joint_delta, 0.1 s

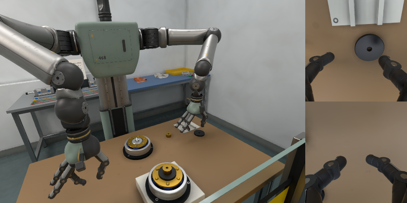R joints 102 27 -126 91 -59 10 -118, 562 -184 116, 1 0 -100, 4 -100 0, 29, tips 0 -24 145, 23 100 131, 0 23 146, -23 102 129. L joints 92 68 -124 121 -60 -15 45, 375 348 55, 1 -1 -100, 5 100 -1, 68, tips 0 45 145, 23 -103 129, 0 -42 147, -23 -97 134. Torso joints 851. Base. Camera 981 -124 494, -87 33 -36, 38 92 -6

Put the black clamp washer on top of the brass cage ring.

R499500499498500501499501t500501500i500502498m500500500r500500500 L478520497463528498487501t500499500i500500499m500499500r500495495 B500500500
